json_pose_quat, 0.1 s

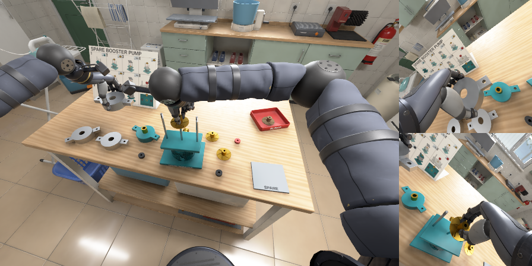R 539 17 219, 3 0 -100, 97 -24 3, 12, tips 14 33 124, 24 60 126, 5 59 125, -10 43 56, -22 42 50. L 668 266 222, 0 0 -100, -97 24 0, 81, tips 15 -1 124, 21 -96 125, 4 -98 125, -13 -94 122, -28 -93 107. Base. Head -6 48. Camera 130 -8 586, 67 -7 -74, -11 -99 0
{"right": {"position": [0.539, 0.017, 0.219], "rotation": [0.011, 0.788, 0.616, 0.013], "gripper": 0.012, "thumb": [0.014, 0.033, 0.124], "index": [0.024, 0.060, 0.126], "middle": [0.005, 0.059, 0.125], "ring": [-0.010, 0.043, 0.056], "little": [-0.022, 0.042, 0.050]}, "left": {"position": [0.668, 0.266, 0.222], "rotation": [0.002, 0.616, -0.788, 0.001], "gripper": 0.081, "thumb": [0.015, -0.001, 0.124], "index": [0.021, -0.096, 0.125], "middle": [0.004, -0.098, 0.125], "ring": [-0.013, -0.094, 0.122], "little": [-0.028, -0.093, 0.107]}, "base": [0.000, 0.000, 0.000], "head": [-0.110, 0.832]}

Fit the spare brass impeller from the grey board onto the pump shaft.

{"right": {"position": [0.538, 0.016, 0.216], "gripper": 0.000, "thumb": [0.016, 0.051, 0.118], "index": [0.021, 0.049, 0.122], "middle": [0.005, 0.049, 0.120], "ring": [-0.011, 0.043, 0.055], "little": [-0.022, 0.042, 0.051]}, "left": {"position": [0.668, 0.266, 0.223], "rotation": [0.001, 0.616, -0.788, 0.001], "gripper": 0.067, "thumb": [0.016, -0.034, 0.121], "index": [0.019, -0.076, 0.126], "middle": [0.004, -0.088, 0.125], "ring": [-0.012, -0.089, 0.122]}}
